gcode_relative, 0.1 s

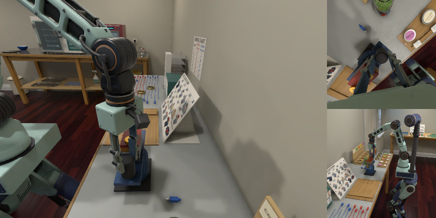R 442 -85 184, 0 0 -100, -55 -83 0, 42. Base. Camera 520 -401 514, 6 88 -47, 100 -5 3

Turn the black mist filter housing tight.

G91 G1 X0.0 Y0.0 Z0.0 A0.0 B0.0 C-1.2 S32.4
